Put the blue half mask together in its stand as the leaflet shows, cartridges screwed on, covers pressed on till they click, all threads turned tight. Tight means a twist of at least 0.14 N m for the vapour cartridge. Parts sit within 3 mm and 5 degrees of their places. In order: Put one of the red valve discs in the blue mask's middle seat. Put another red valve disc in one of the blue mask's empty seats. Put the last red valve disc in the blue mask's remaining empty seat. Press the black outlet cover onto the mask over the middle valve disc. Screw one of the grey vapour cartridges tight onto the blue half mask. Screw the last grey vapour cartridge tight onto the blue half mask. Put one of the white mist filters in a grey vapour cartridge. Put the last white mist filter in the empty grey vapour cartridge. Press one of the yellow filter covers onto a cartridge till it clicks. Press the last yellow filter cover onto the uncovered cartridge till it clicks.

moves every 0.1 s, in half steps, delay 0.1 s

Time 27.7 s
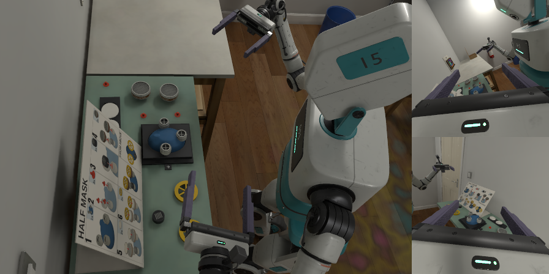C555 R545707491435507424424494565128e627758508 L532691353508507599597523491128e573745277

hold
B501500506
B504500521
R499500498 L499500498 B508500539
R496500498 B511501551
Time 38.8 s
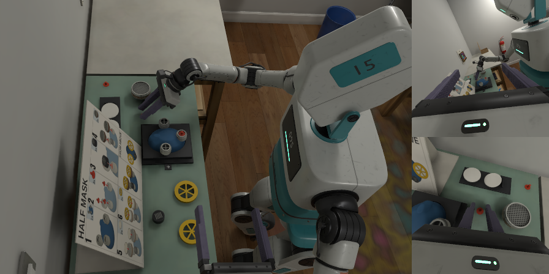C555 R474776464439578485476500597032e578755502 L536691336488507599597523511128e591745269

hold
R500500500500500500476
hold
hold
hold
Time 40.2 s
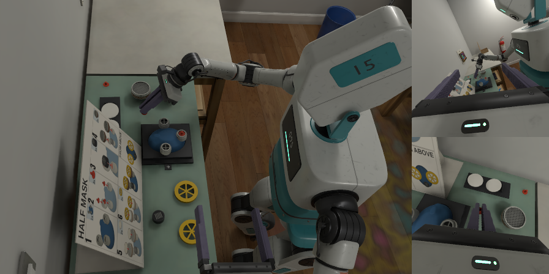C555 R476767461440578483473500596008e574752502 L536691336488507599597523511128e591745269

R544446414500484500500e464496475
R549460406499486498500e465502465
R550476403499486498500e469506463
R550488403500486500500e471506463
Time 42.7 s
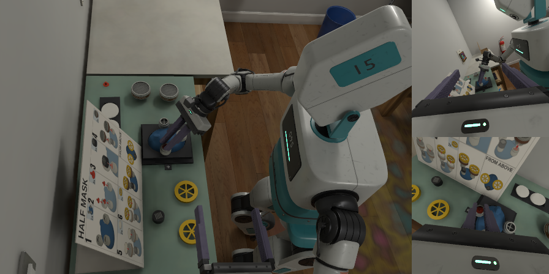C555 R498761420445578470452500588021e566753493 L536691336488507599597523511128e591745269

R497492506 L496510505496498498500
R495484515500500500512 L489520509494496494460
R481482535500502500500 L478540518490492492460
R464484556500504500500 L467558527484488489460
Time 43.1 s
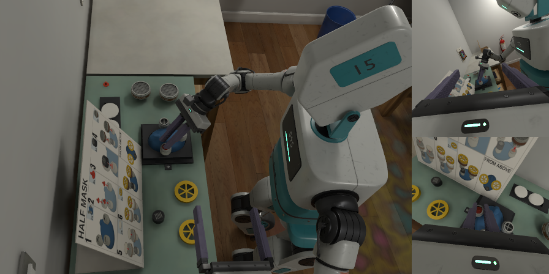C555 R497760422445578470452500588021e565752494 L535693337486509599597521512128e592745269

R449488572499508503500 L458574534479484484460
R441494581499512503500 L454582536477482481462
R438500583499512503500 L452586537477480481500
R438502583499512503500 L451586536477478481500
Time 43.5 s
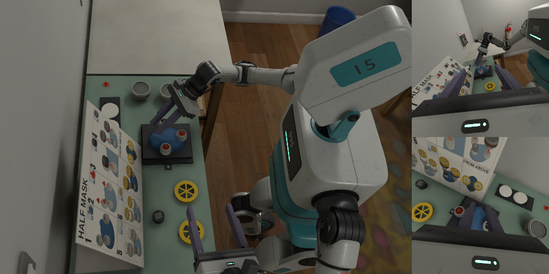C555 R487757436443577473457500590033e567748500 L526709344478525594597512520088e594743267

R438506583500512504500 L453586535478478483500
R436508584500514504500 L453586535478476483500
R437510582499514503500e499496503 L453586535478476483500
R437510582500512504500 L454586532479476484500
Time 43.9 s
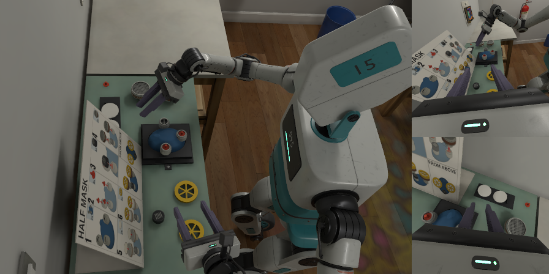C555 R473758455439576478465499594033e569745504 L516728352468544584594503534063e593737263

R437512582500512504500 L455588529479474484500
R437514582500514504500 L457588530480472486500
R436516580500514504500 L457588530480472486500e446538539
R436518580499512505500 L459588529480472486500
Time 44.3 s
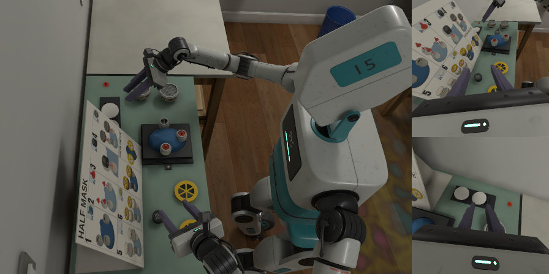C555 R459761473435574483474499597033e567744504 L506747359460560569586499551063e584737266

R435518578499512505500 L465580523484474489500
R435520575500512504500 L473568518486478492500
R442522567500512504500 L483548510490484494500
R451524555500510504500 L491530505494492497500
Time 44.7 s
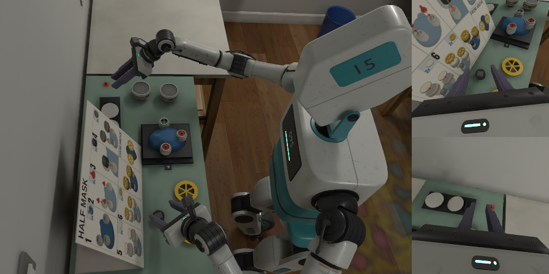C555 R445765491432572488483500599033e562741501 L498765364454572553575499566063e574745276

R465522535499508503500 L497514502496496498500
R480518517
R491510505501502502500 L500500500
hold
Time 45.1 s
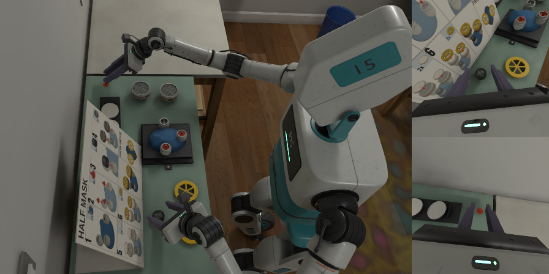C555 R437770499430571491488500599033e557738498 L497769365454574548572500570063e572747278

hold
hold
R493512500
R487524498
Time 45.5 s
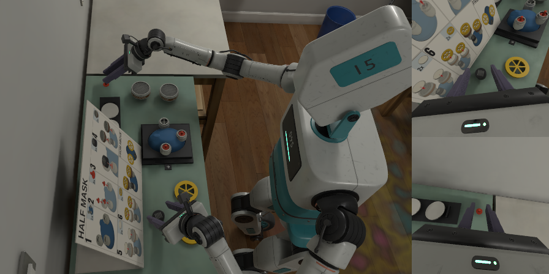C555 R437770499430571492489500599033e557739498 L497769365454574548572500569063e572747278

R489526497
R495522499
R498516501
R500510500
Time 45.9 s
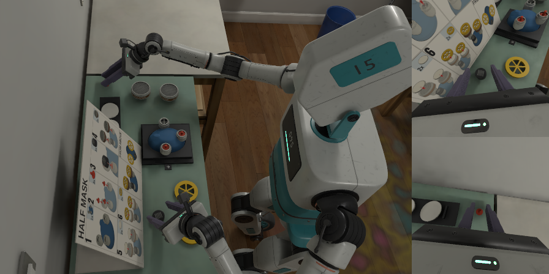C555 R434775499430571492489500599033e556739496 L497769365454574548572500569063e572747278

hold
hold
R500500500500502500475
hold
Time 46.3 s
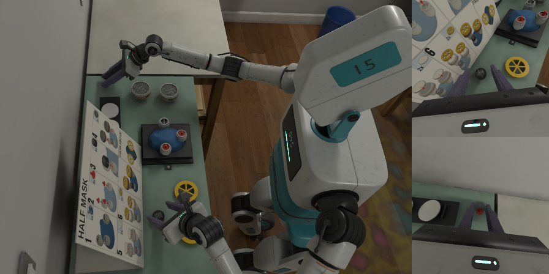C555 R434777499430571492489500599033e556739496 L497769365454574548572500569063e572747278

hold
hold
hold
hold
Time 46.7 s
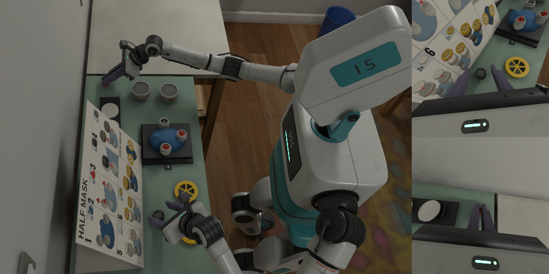C555 R434777499430571493489500599007e556740496 L497769365454574548572500569063e572747278

R500498500
R502488499
R506476494500498500500
R521460481500492500500
R538448466499488498500e522506522
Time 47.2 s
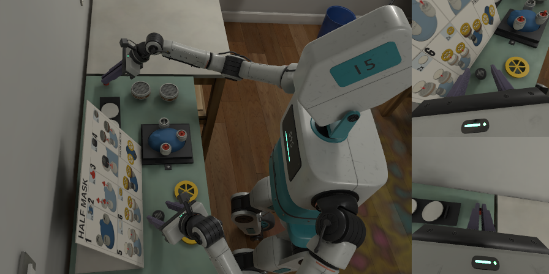C555 R436773498430571492488500599007e556739497 L497769365454574548572500569063e572747278

R558446449501484497500e531512526
R572452437501480497500
R579460430499478498500
R583468428499478498500
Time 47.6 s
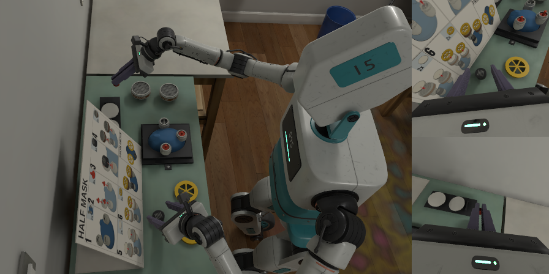C555 R449762486432571483476499597007e563741502 L497769365454574548572500569063e572747278

R583474425499478498500
R583478425499478498500
R583482425499478498500
R585486424499478498500e533510513
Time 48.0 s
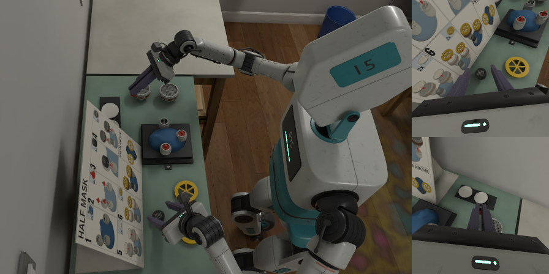C555 R467756470436572473461499592007e573743509 L497769365454574548572500569063e572747278

R585488424498480501500
R585494424498480501500
R578498431497480499500
R566504442497482499500
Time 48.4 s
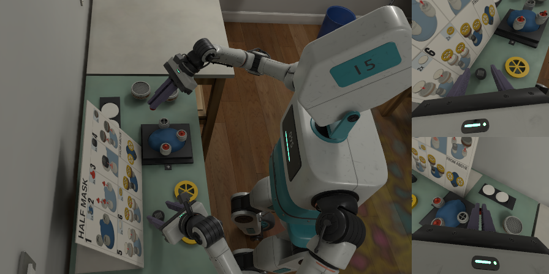C555 R486754454440571464448499585007e580745512 L497769365454574548572500569063e572747278

R544510460497488499500
R523512477500492500500
R510508489500496500500
hold
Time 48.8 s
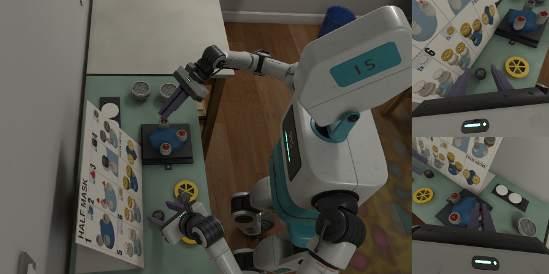C555 R494756446443571459441499581007e585746513 L497769365454574548572500569063e572747278

hold
hold
R501508502 L495516503
R504518502 L492532507
R503520501 L494536506
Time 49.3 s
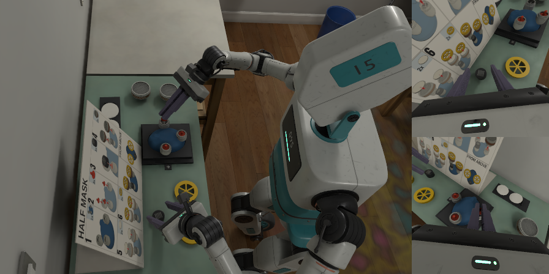C555 R494757446443571458441500581007e586746513 L497770365454574548572500569063e572748279

R501518502 L497530502
R500514500 L500522500
R500510500499500498513 L500512500500500500460
L500506500500500500460
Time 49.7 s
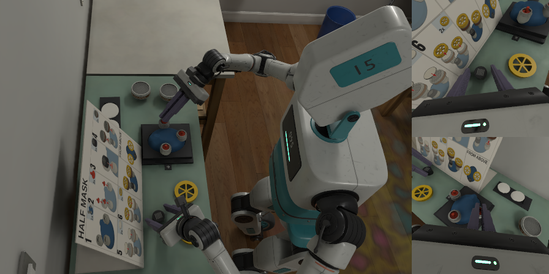C555 R495760447442570458441500581008e588747513 L496777366454574548572500569063e574750279

L500502500500500500460
L500498500500500500460
L500498500500500500490
L500500500500500500490
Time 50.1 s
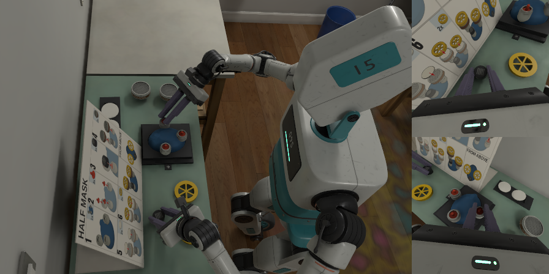C555 R495761447443571458441501581021e588747513 L496778366454574548572500569038e574750279

R500498500 L500498500500500500490
R498490504 L501488502
R494480510503498501500 L500474504
R481476527510492501500 L504454519
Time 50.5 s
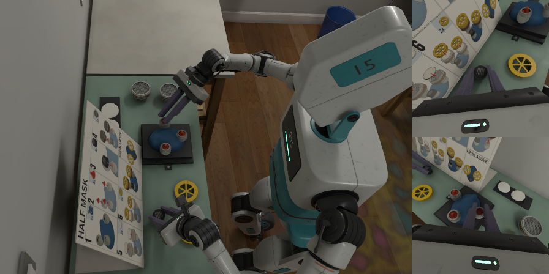C555 R494759447443571458441500581021e588747513 L496776366454574548572500569038e574750279

R471480545521482499540 L507438535
R465490558537464499540 L512434560
R463498564552446497540e430456492 L517440580
R464504568556438497540e424456482 L518450594
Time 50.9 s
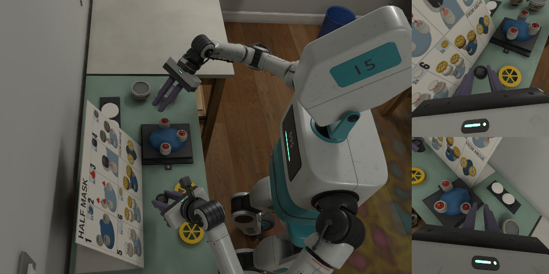C555 R488756458452580463425485565021e580740514 L498763376454574548572500570038e565749285

R464508568554434493540 L520462600
R464512568550430491540 L521470602
R464514568547428489538 L522476603501502502500
R464516568542426484500 L523482605
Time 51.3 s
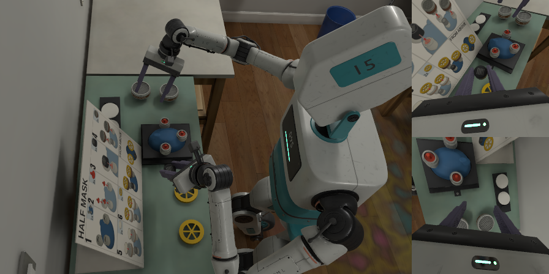C555 R480758473473594478404475510093e564730510 L502755398454574548572500569038e550748304

R465518567538426482500 L521488606
R470522559532432483500 L521494606
R476524549525442483500 L523498605
R483522534516460488500 L521504594
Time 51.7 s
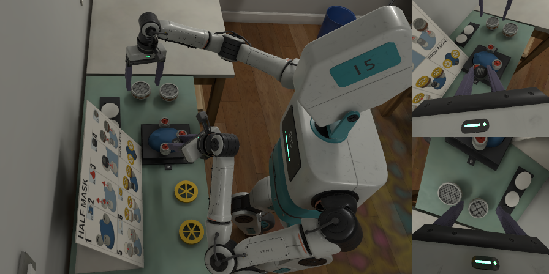C555 R473762486494600494411492455100e550719500 L507753422454574548572500569038e543746325

R490518518509476492500 L517510580e490480557
R497512506505488497500 L513514553e493484532
R498504501 L505514527e499496514
L502510511
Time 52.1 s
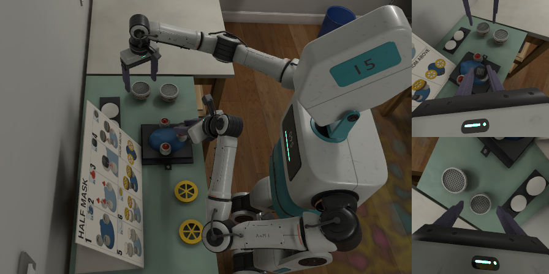C555 R472765490501600499420500441100e544714494 L511755437453574548572500569038e540742339

hold
hold
hold
L500512500
L500524500499498498500
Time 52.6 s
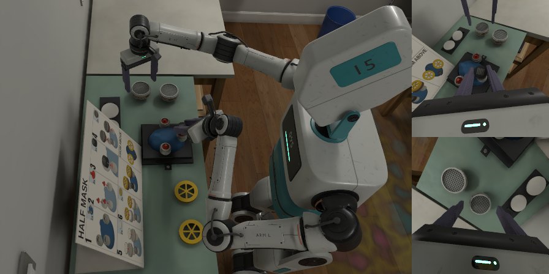C555 R472765490500600500419500441100e544715494 L511756437454574549572500569038e541743339

L500528500
L500524500
L500516500
L500510500
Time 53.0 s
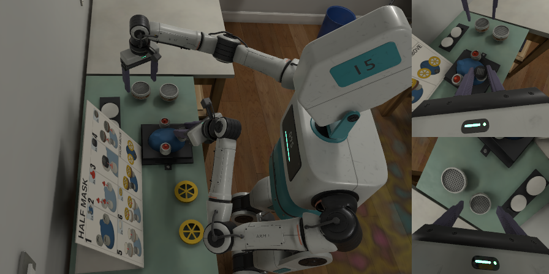C555 R472765490500600500419500441100e545715494 L511761438454575548572500570038e542745338

hold
hold
L499504498
L498498497
hold
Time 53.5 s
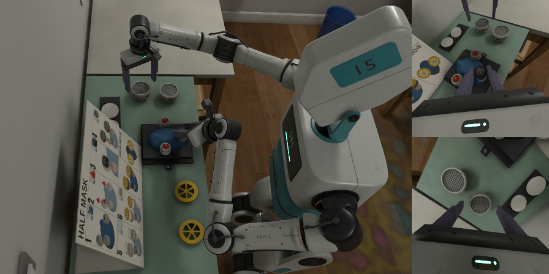C555 R472765490500600500419500441100e545715494 L511761438453574548572500569038e542745338

L500500500
L500506500
L500510500
L502512499
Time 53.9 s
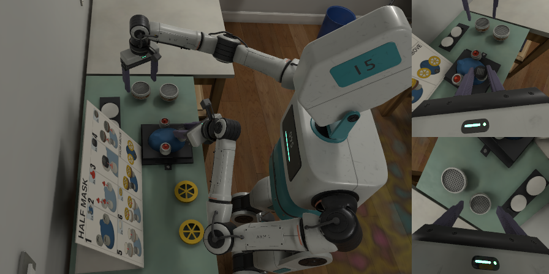C555 R472765490500600500419500441100e545715494 L511761437454574548572500570038e542745338

hold
hold
L500510500497492499500
L500508500497484499500e495490515
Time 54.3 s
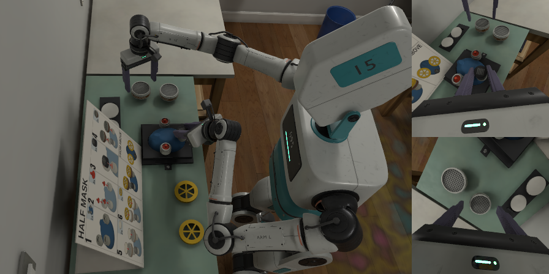C555 R472765489500600500419500441100e545715494 L511761437453574549572500570038e542745338

L500508500497482499500e492484514
L498508501499484498500e493486511
L497508499500494500500e493488500
L499508498500504500500e490486487
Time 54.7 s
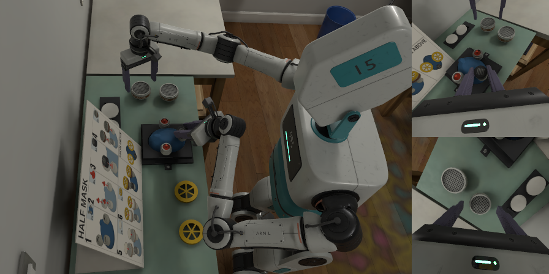C555 R472765489500600500419500441100e545715494 L511761437448574542563500578038e541742341

L499508498497512499500e490484478
L502508499497516499500e490484476
L502510499497514499500
L499512498497510499500
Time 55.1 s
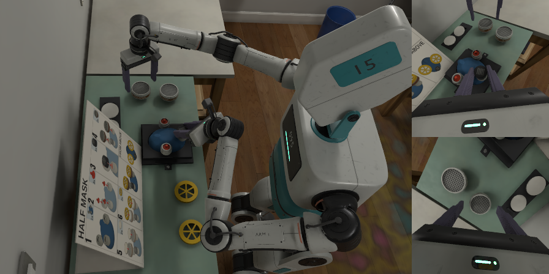C555 R472765490500600500419500441100e545715494 L511761437451574547569500573038e539739337

hold
L501512497
hold
hold
L499500498492500495500
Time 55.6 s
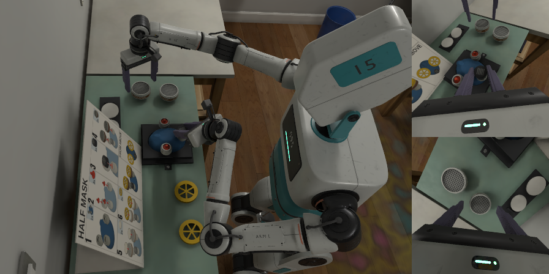C555 R472765489500600500419500441100e545715494 L511761438453573549572500570038e538739335

L499492498488500491500
L498490501488500488500
L498500501488500488500
L499506503
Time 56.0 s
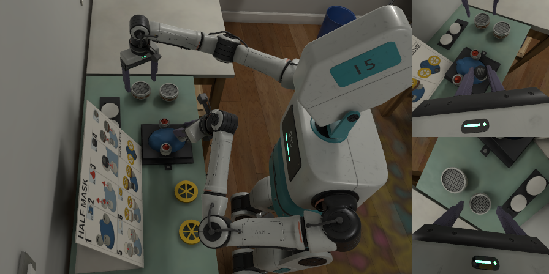C555 R472765490500600500419500441100e545715494 L511760437459580543572500570038e537735339

L501508502
L505508497500500500500
L506504494
L502504496505500504500
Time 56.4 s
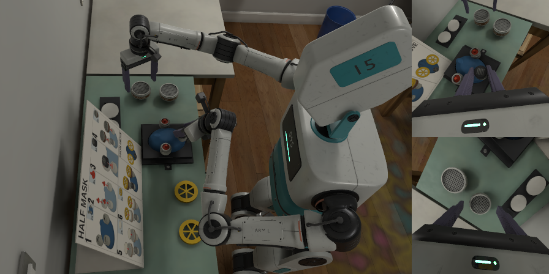C555 R472765490500600500419500441100e545715494 L511761437460581541572500570038e537735340

L501504497509500507500
L499504498511500510500
L498504501509500511500
L498504501506500506500
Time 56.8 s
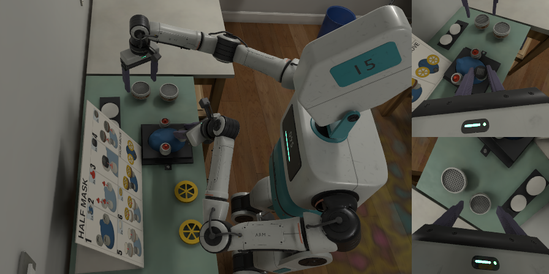C555 R472765489500600500419500441100e545715494 L511762437455576547572500570038e538738336

hold
L500502500
hold
L500504500
L500512500497500499500
L500520500496500498500
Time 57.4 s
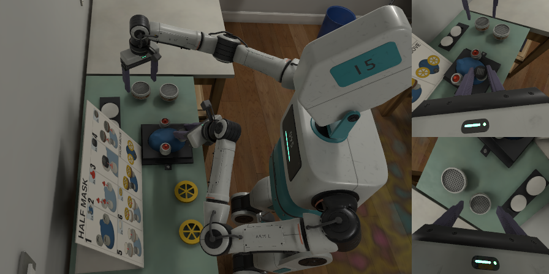C555 R472765489500600500419500441100e545715494 L511762437453574548572500570038e538739335

L500530500495500496500
L500538500
L500538500494500494500
hold
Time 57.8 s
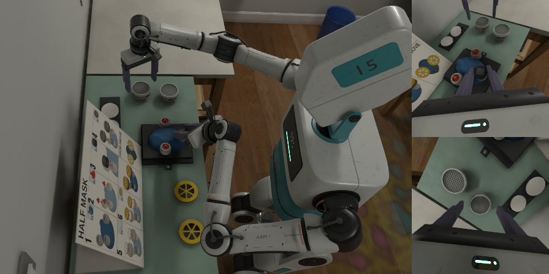C555 R472765489500600500419500441100e545715494 L511762437453574548572500570038e539739335

hold
hold
L500526500495500496500
L500514500496500498500
L500504500
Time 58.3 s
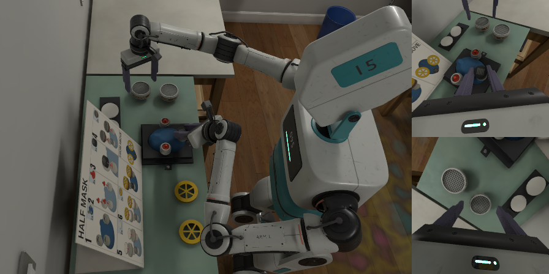C555 R472765489500600500419500441100e545715494 L511762437453574548572500570038e538739335

L500496500499500498500
L500494500
L500492500
hold
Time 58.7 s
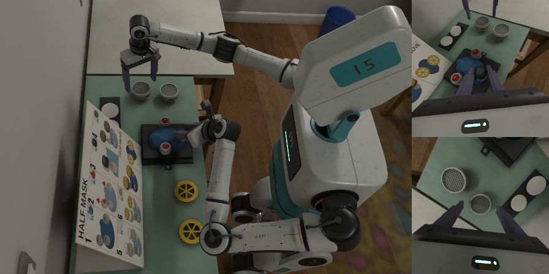C555 R471765490500600500419500441100e545715494 L511762437454575548572500570038e538739335

hold
hold
R500516500
R500532500
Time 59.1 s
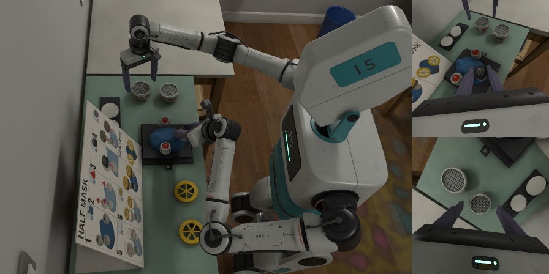C555 R471765490500600500419500441100e545715494 L511761437454575548572500570038e538738335

R501538502
R501536502
R500532500 L502504499
R500524500 L502506499
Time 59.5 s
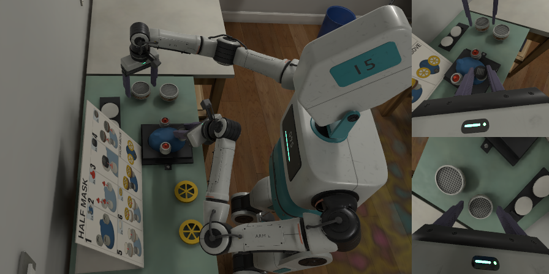C555 R472774490500600500419500441100e545718494 L511761437454575548572500570038e538738335

R500514500 L502508499
R500506500501500502469 L502506499500500500517
R500502500
R500500500500500500500 L500504500
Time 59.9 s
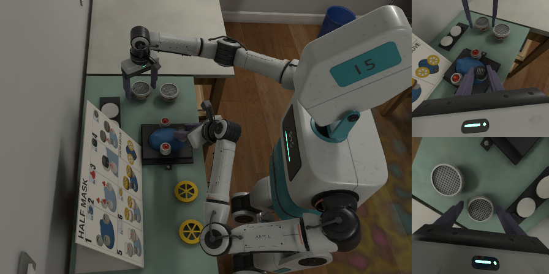C555 R472776490500600500419500441100e546720494 L511762437453574548572500570038e538739335

R500500500
hold
hold
R500498500500500500490 L499496498
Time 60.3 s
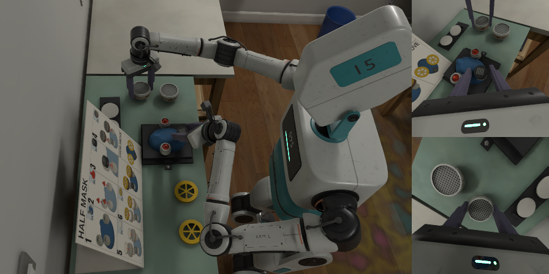C555 R472776490500600500419500441073e546720494 L511763437454574548572500570055e538739335

R500488500500500500490 L501488497
R502474496500496500490 L500476493500500500540
R508452482500478500500 L504462475498504501540
R515436466500460500500e500486504 L506452452497506499540
